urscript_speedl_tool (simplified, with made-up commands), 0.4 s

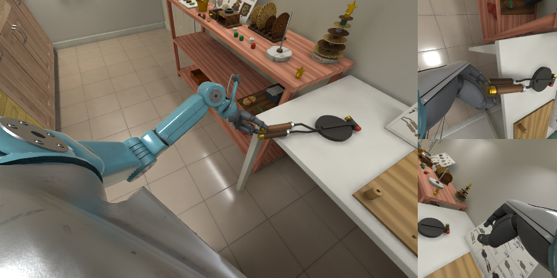R 524 231 205, 21 87 45, 37 -50 79, 12, tips 15 28 124, 15 67 126, 6 44 74. L 181 455 391, 91 20 -35, 8 -94 -33, 19, tips 15 -23 124, 15 -71 125, 6 -44 74. Base. Head 38 52. Camera 521, 0 79 61, 100 0 0

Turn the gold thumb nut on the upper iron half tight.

right: speedl(in_tool([0.000, 0.000, 0.000, 0.00, 0.00, 0.00]), a=5)
right: rq_move(222)
right: set_thumb([0.000, 0.000, 0.000])
right: set_index([0.000, 0.000, 0.000])
right: set_middle([0.000, 0.000, 0.000])
left: speedl(in_tool([0.001, -0.001, 0.000, 0.00, 0.00, 0.01]), a=5)
left: rq_move(227)
left: set_thumb([-0.001, -0.018, 0.000])
left: set_index([0.000, 0.019, 0.000])
left: set_middle([0.000, 0.000, 0.000])
set_base([0.000, 0.000, 0.000])
set_head([0.00, 0.00])
